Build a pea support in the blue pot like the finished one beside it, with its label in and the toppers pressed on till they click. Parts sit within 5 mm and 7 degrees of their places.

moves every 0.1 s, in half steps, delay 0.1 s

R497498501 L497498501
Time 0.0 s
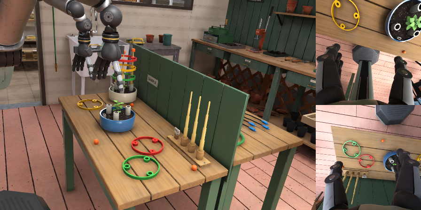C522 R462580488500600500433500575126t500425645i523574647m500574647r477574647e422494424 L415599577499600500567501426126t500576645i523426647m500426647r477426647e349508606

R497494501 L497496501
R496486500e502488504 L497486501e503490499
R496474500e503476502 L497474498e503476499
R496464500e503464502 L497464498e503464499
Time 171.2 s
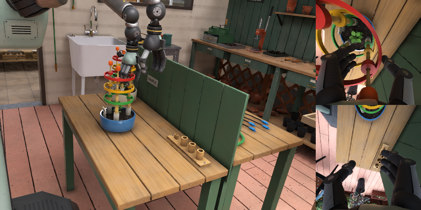C522 R500574520500600500562500578062t500459645i523539647m500539647r477539647e488476452 L475602567500600501567499574061t500540645i523461647m500462647r477461647e422496606

hold
hold
L492504502
L492478502
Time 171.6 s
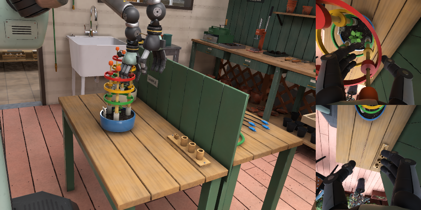C522 R500574520500600500562500578062t500459645i523539647m500539647r477539647e488476452 L475601567500600501567500574061t500540645i523461647m500462647r477461647e422496606

L497446501
L496418500t500498500i500502500m500502500r500502500
L490408501i500501500m500501500r500501500
L483416509t500494499i500503499m500503499r500503499
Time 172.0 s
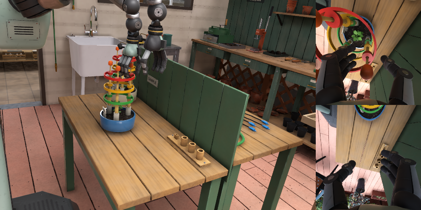C522 R501574520500600500562500578062t500459645i523539647m500539647r477539647e488476451 L475589567499600501567500574060t500540645i523462647m500462647r477462647e420490607

L468434530t500498500i500503500r500502500e465452523
L450454552t500496500m500503500r500503500e448444536
L434464568t500501500i500501500m500501500r500501500e432450550
L424468571t500501500
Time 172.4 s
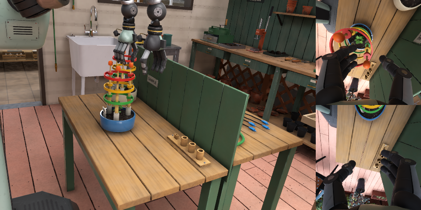C522 R501574520500600500562500578062t500459645i523539647m500539647r477539647e488476451 L467576575499600501567500574053t500536645i523464647m500465646r477465647e412479612

L424470571t500501500m500499500
L424468571
L429470567
L437474562
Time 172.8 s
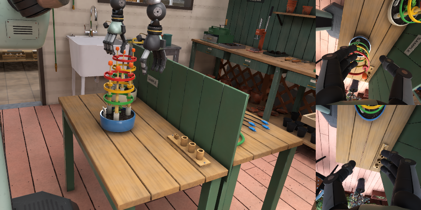C522 R500574520500600500562500578062t500459645i523539647m500539647r477539647e488476451 L451570590500600500567500574055t500537645i523465647m500465646r477465646e394474625

L451480547
L464486532e461492514
L481492516
L493496503
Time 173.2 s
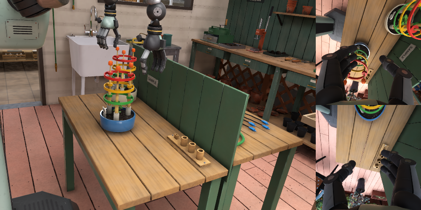C522 R500574521500600500562500578062t500459645i523539647m500539647r477539647e488476451 L442566600499600500567500574055t500537645i523465647m500464646r477465646e380472632

hold
hold
hold
hold
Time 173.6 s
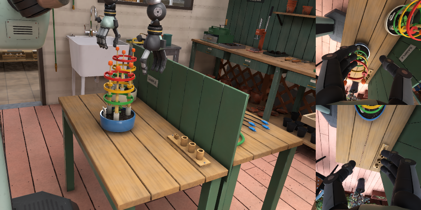C522 R501574520500600500562500578062t500459645i523539647m500539647r477539647e488476451 L442566600499600500567501574055t500537645i523465647m500464646r477465646e379472632

hold
hold
hold
hold
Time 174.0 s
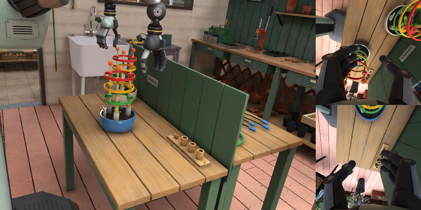C522 R500574520500600500562500578062t500459645i523539647m500539647r477539647e488476451 L441566600499600500567500574055t500537645i523465647m500464646r477465646e379472632

hold
hold
hold
hold
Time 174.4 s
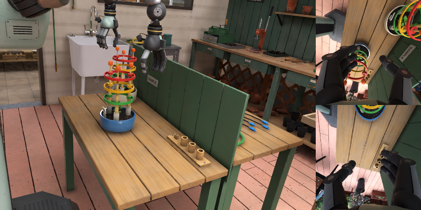C522 R500574520500600500562500578062t500459645i523539647m500539647r477539647e488476451 L442566600499600500567500574055t500537645i523465647m500464646r477465646e380472632

done
